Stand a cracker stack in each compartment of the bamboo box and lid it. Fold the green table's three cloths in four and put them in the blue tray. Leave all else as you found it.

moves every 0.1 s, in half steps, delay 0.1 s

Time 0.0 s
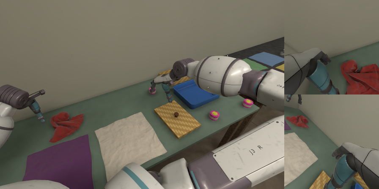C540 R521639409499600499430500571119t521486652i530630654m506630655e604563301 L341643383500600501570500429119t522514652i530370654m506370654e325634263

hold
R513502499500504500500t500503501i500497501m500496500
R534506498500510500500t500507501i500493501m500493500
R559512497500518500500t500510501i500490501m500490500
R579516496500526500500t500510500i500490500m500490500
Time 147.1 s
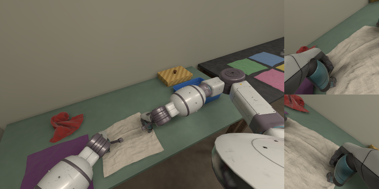C540 R498689384501600497454503589023t522539651i530581653m506586653e616615405 L437688354500600501546501411019t522458650i529421652m506415653e406622222

Rt498483505i500510504m500503502 Lt498520506i501488504m500496502
Rt498480505
Ri500509502 Li500495501
Ri500506501m500503501 Lt500504500i500498500
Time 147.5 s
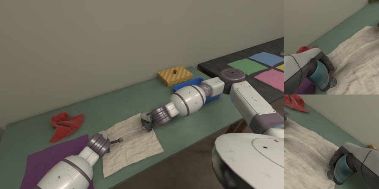C540 R498689383501600497454503589026t522536652i530581654m506584654e616615405 L437688354500600501546501411031t521467653i530416655m506415654e406622222

hold
Ri500504500
hold
hold
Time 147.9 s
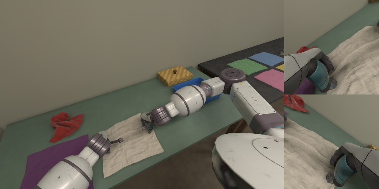C540 R498689383501600497454503589034t521531653i530585655m506586655e616615405 L437688354500600501546501411035t521470653i530414655m506415654e406622222

hold
Rt500503500i500497500m500497500 Lt500497500i500503500m500503500
Rt500507500i500493500m500495500 Lt500494500i500507500m500506500
Rt500504500i500490500m500495500 Lt500490500i500510500m500504500
Rt500504500i500495500m500495500 Lt500496500i500505500m500504500
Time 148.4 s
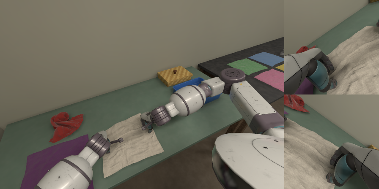C540 R498689384501600497454503589030t521533653i530584655m506583654e616615405 L437688354500600501546501411030t521468653i530417655m506418654e406622222

Rt500503500i500495500m500495500 Lt500497500i500504500m500504500
Lt500497500m500504500
Rt500503500 Lt500499500i500501500m500499500
Rt500503499i500497499m500499499 Lt501491498i500507498m500503499
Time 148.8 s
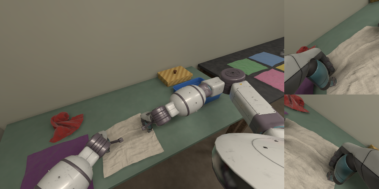C540 R498689384501600497454503589019t522538653i530578655m506577654e616615405 L437688354500600501546501411019t521463653i530423655m506423654e406622222

Rt500508498i500493498m500497499 Lt501488497i500509498m500504499
Rt501511497i500491498m500495499
Ri500494498m500496499
Rt500504499i500497499 Lt500499500m500501500
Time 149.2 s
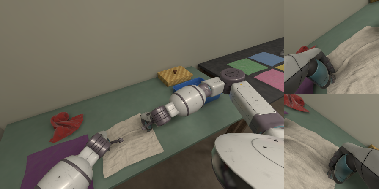C540 R498689384501600497454503589006t522545651i530571653m506573653e616615405 L437688354500600501546501411004t522453651i530431653m506426653e406622222

Rt499492503i500507502m500504501 Lt500502501i500499500
Lt499503501
Lt499503501i500498501m500500501
Ri500503501 Lt499503501
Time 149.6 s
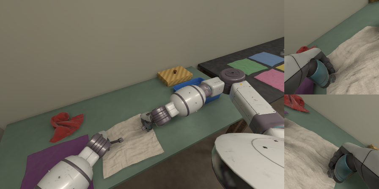C540 R498689384501600497454503589010t522543653i530573654m506574654e616615405 L437688354500600501546501411004t522454652i530431653m506427653e406622222

Ri500503501 Lt500503501
hold
Ri500503501
Rt500503500i500499501m500499501 Lt500498500i500501500m500501500
Rt500506500i500496500m500496500 Lt501491498i500506499m500504499
Ri500494500m500495500 Lt502483494i499511496m500506497
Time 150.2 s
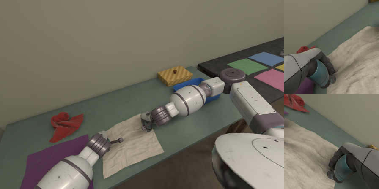C540 R498689384501600497454503589012t522542653i530574655m506575655e616615405 L437688354500600501546501411006t522456653i530430654m506427654e406622222

Rt500505500i500493500m500495500 Lt502480493i499513495m500507497
Rt500505500i500494500m500495500 Lm500507497
Rt500505500i500493499m500495500 Li500513495
Rt500505500i500492499m500495500
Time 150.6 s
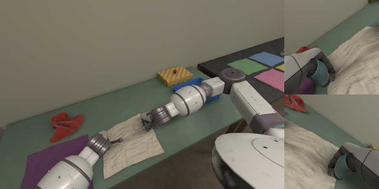C540 R498689384501600497454503589000t522549654i530567655m506568655e616615405 L437688354500600501546501411000t522450651i529432654m506433652e406622222

Rt500506500m500495500 Lt501483494i500514495m501504499
Rm500495500
Rt500508497i500494498m500498499
Rt501517494i499486495m500495498 Lt501482493i499515494m500503499
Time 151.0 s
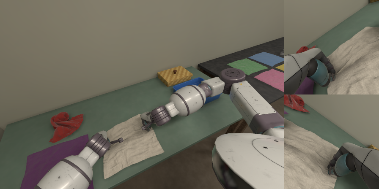C540 R498689384501600497454503589000t521551655i530565656m506563655e616615405 L437688354500600501546501411000t523450652i530432654m506434652e406622222

Rt503526490i499481492m501493496
Rt503526489i498480491 Lm500503499
R500498500i497481492 Lm500503499
R500492500502500501500t503524490i494486494
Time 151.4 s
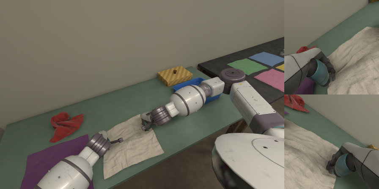C540 R498689384501600497454503589000t521555653i536558653m506562654e616615405 L437688354500600501546501411000t522450652i530432654m506435652e406622222

R500484500i493490495
R500480500502500501500i494488495
R500480500i496486494m500492496
R500486500503500499500t502496501i497502500m499501500 Li499516494
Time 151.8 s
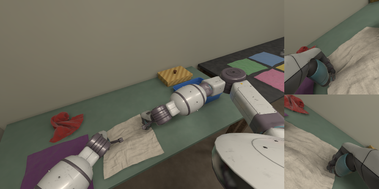C540 R498686384501600498454502589000t519557652i533559654m506563654e617614405 L437688354500600501546501411000t522450652i530432654m506435652e406622222

R500492500t502495501i497505500m500501500
Rt504496501 Lm500503499
Lt502481493
Rt503497501i501505501m500501501
Rm499502501
Rt503495501i502507502m499503501 Lm501503499
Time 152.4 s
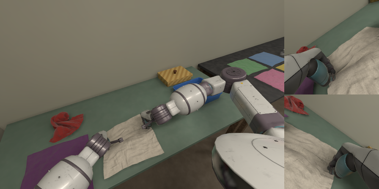C540 R499684384501600499454501589000t517553652i530560654m506565655e617613405 L437688354500600501546501411000t522450652i530432655m506436652e406622222

Rt502480503i503525505m499512502
Rt500462503i503552504m499542503 Li499516494
Rt502447500i502558499m500553500
Rt502458498i498540497m501539498 Lt502480492
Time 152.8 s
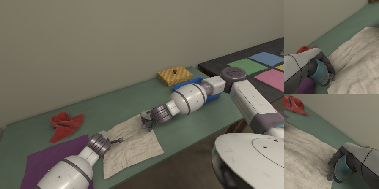C540 R499684384501600499454501589048t518525656i533593660m504594659e617613405 L437688354499600501546501411000t522451652i529433655m506436653e406622222

Rt503474497 Li500516493
Rt501491498i498510497m501508498 Lm500503498
Ri499506498
hold
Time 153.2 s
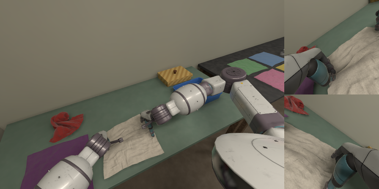C540 R499684384501600499454501589110t520491653i531621656m505623656e617613405 L437688354499600501546501411000t522450652i531433655m506436652e406622222

Rt501500500i500506498m501500499
Ri500506498 Lm500503499
hold
R498504499
R497510498
R495516497
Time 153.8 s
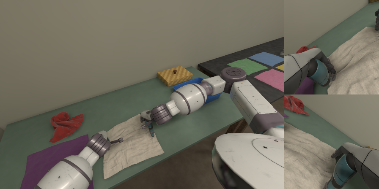C540 R498684383501600499454501589111t521491653i530622656m506624654e616613405 L437688354500600501546501411000t522450652i531433655m506437652e406622222

R494516498e494506501
R494516498e494504501
R497514498e493502500
R497512498
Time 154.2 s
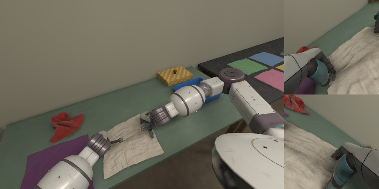C540 R497688383501600499454501589111t521491653i530622656m506624654e615614405 L437688354499600501546501411000t522450652i531433655m506437652e406622222

R498508499
hold
hold
Rt500502500m500497500
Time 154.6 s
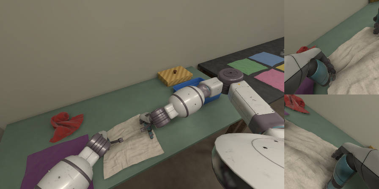C540 R497689383501600500454501589111t521491653i530622656m506624654e614615405 L437688354499600501546501411000t522450652i531433655m506437652e406622222

Rt500506500i500501498m500494500
Rt500509500i500497499m500490501
Rt500510500i500493499m500489501
Rt500510500i500491500m500488501
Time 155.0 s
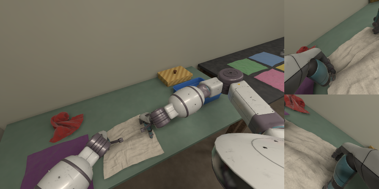C540 R497689383501600500454500589099t521499653i530620655m506618654e614615405 L437688354500600501546501411000t522450652i531433655m506437652e406622222

Rt500504500i500490500m500495500
Rt500504500i500496500m500495500
Ri500497500
Ri500500499m500499500
Rt500508500i500495500m500497500
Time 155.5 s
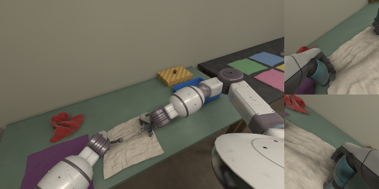C540 R497689383501600500454500589082t521507653i530610655m506610654e614615405 L437688354500600501546501411000t522450652i531433655m506437652e406622222

Rt500501500i500499500m500498500
Rt500504500i500496500m500497500
Rt500496500i500501500m500499501
Rt500497500
hold
Rm499499500
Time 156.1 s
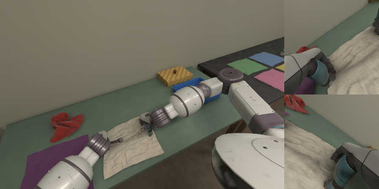C540 R497689383501600500454500589079t521509653i530608655m506609655e614615405 L437688354499600501546501411000t522450652i531433655m506437652e406622222

hold
Rt500501500i500498500m500498500
Rt500505500i500495500m500495500
Rt500508500i500492500m500491500
Rt500510500i500490500m500489500
Rt500510500i500490500m500489500
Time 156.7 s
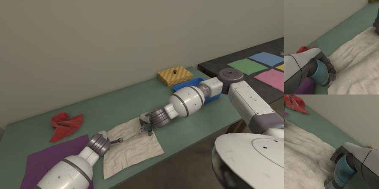C540 R497689383501600500454500589068t521514653i530602655m506602654e614615405 L437688354500600501546501411000t522450652i531433655m506437652e406622222

Rt501510499i500493499m500497499
Rt501521497i500486498m500494499
Rt502528494i500481496m500491498
Rt501521496i500485498m500490499
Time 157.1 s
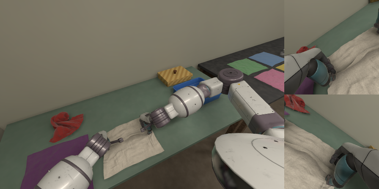C540 R497689383501600499454501589038t522532652i530588653m506593653e614615405 L437688354500600501546501411000t522450652i531433655m506437652e406622222

Rt500507499m500493500
Rt498478504i500515503m500506502
Rm500509502
R500502500m500510502
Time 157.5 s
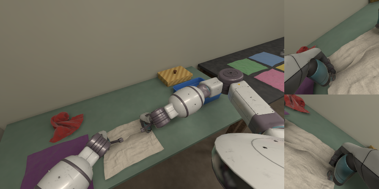C540 R497689383501600499454501589032t522534652i530585653m506589654e614615405 L437688354500600501546501411000t522450652i531433655m506437652e406622222

Ri500507501m500506501
R500500500i500505500m500504501
hold
R499502502i500501500
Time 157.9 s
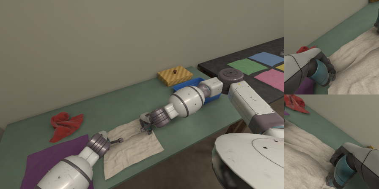C540 R497689382501600499454501589052t521523653i530595654m506596655e614615405 L437688354500600501546501411000t522450652i531433655m506437652e406622222

Ri500499500
Ri500498500m500500501
hold
R500504500m500499500
R500508500
Rm500499500
hold
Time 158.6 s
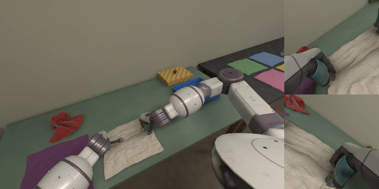C540 R497689383501600500454501589051t521523653i530594654m506595654e614615405 L437688354500600501546501411000t522450652i531433655m506437652e406622222

R500506500497500501500m501498500
hold
Rm500498501
Rt501500501
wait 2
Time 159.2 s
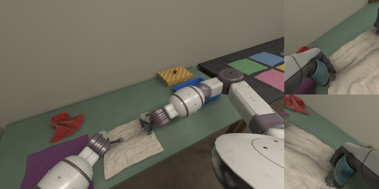C540 R497689383500600499454501589050t521523654i530593654m506593655e614615405 L437688354500600501546501411000t522450652i531433655m506437652e406622222

hold
hold
Rt500500499
Rm500501500
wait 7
Ri500499501
hold
hold
hold
hold
Ri501500500
hold
